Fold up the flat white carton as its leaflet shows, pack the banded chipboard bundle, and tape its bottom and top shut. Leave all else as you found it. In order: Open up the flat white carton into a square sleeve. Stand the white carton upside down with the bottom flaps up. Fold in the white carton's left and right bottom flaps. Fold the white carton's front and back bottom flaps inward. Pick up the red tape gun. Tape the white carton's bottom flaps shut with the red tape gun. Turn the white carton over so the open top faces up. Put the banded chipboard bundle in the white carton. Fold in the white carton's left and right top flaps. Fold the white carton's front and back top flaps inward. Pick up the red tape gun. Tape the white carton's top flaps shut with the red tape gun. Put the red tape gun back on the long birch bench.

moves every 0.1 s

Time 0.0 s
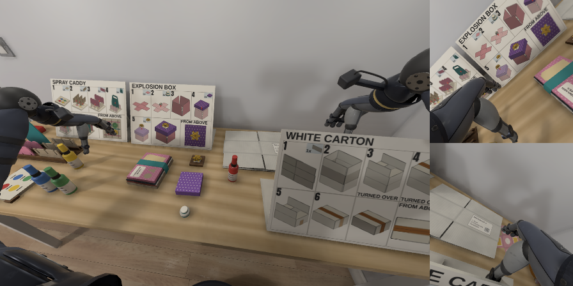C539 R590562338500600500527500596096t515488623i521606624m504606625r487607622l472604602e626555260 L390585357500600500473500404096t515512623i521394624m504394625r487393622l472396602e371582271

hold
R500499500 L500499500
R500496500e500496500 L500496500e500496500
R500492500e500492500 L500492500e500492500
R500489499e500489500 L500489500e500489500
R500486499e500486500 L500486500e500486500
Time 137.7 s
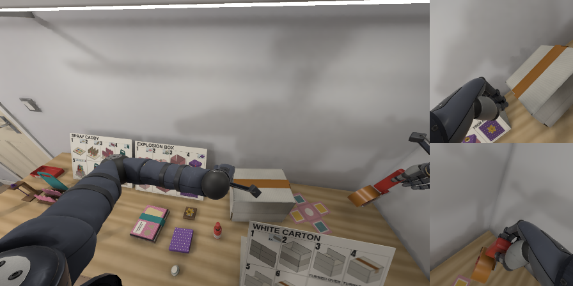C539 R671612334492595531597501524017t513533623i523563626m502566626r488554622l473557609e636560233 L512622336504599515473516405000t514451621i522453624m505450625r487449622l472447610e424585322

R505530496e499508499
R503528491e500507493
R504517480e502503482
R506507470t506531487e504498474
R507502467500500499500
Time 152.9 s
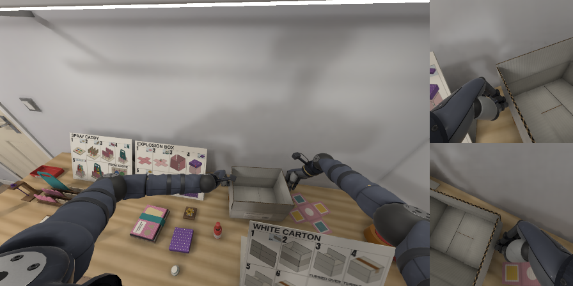C539 R589659356457579457505550587000t512550621i521547624m503553625r487551621l473553609e600584281 L515660361540591503494506400000t513451621i521453624m505450625r487449622l472447610e419598314

R497514508506500500500 L504513506505500499500
R497512504504500500500t508528483 L503510502504500499500
R497510503503500500500 L503510500503500499500
hold
hold
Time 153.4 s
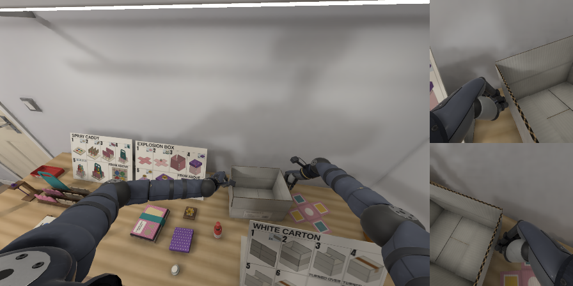C539 R589665360457583464506542590000t512550621i521546624m503553625r487551621l473553609e597587283 L516665365541591510495514401000t513451621i521454624m505450625r487449622l472447610e421602312

hold
hold
Rm502491495
L502500499
R501499499500499500500 L498499499500501500500
R506497498 L493496498500501501500
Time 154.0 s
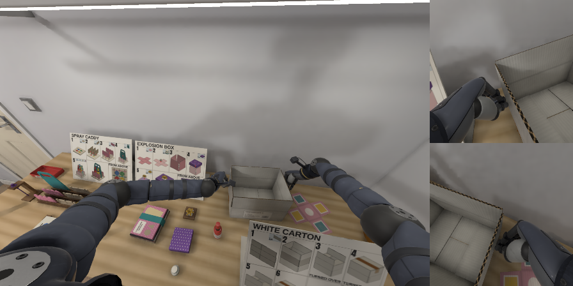C539 R589665360458583464506542590000t512550621i521547624m504554625r487551621l473553609e597587282 L515665364541591510494514401000t513451621i521453624m505450625r487449622l472447610e420602312

R513490496502499498500 L486490498500500503500
R517483494503499496500e529485485 L483483497500499504500e486485503
R513475492506499494500 L489475495500499505500e489482506
R506469492509499494500 L495469493499499505500e494482508
R502464491511498495500 L498465493499500506500
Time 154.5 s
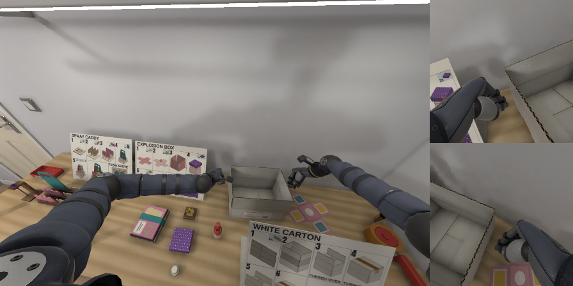C539 R595657358464588469507535593000t512550621i521547624m504554625r487551621l473553609e613579273 L509657363535593510494513401000t513451621i521453624m505450625r487449622l472447610e415595314

R501458490512498494500 L498459493499500507500
R500453488513498493500 L499454492498499507500
R500450488514498492500 L498451491498499507500e503475513
R500453488514498493500 L498453491499500507500e504473513
R500462490511499495500 L499462493499500506500
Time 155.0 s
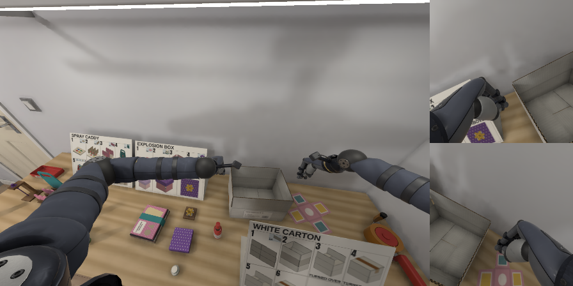C539 R597630353479598494507508599000t512550621i521547624m504554625r487551621l473553609e628565256 L508631358522597509494510401000t513451621i521453624m505450625r487449622l472447610e415583320

R500474493508499496500 L500474496499499505500
R500487498 L500487498
hold
L500500501
hold
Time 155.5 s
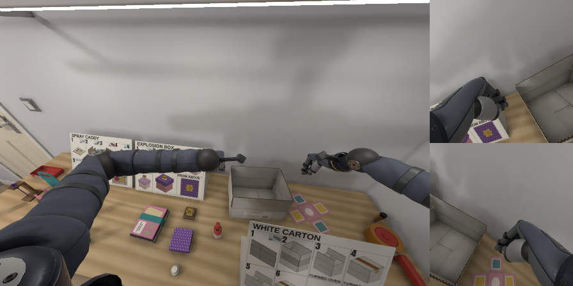C539 R597624351483598501506500600000t512550621i521547624m504554625r487551621l473553609e630562251 L507624356518598508494509401000t513451621i521453624m505450625r487449622l472447610e416579321

hold
Le500513496
Le502524492
Le503529489
Le504529488
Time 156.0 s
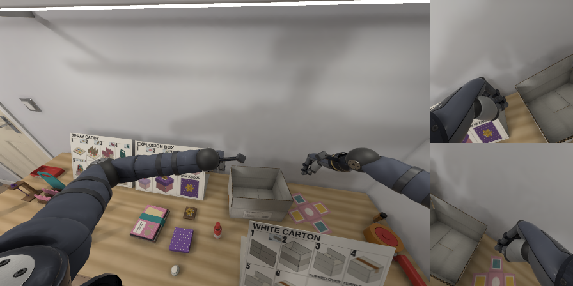C539 R597624351482598501506500600000t512550621i521547624m504554625r487551621l473553609e630562251 L507624356518598508494509401000t513451621i521453624m505450625r487449622l472447610e417588319

L500500500500500500500e506529488
Le507528488
L500501500e506522489
Le503511494
hold
